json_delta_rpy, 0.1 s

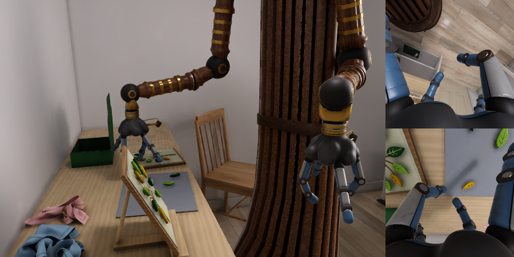R 465 -417 93, -1 1 -100, 96 28 0, 29, tips 0 -24 179, 144 0 159, 0 24 179, -145 0 158. L 302 396 144, 0 0 -100, -73 68 0, 56, tips 0 38 179, 146 0 157, 0 -38 179, -146 0 158. Base. Camera 1084 837 545, -58 -78 -23, -80 60 -3

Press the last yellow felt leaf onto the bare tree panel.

{"right": {"position": {"x": 7.2, "y": 12.5, "z": -4.4}, "rotation": {"roll": -0.1, "pitch": 0.0, "yaw": -4.3}}, "left": {"position": {"x": 0.1, "y": 0.3, "z": -0.2}}}
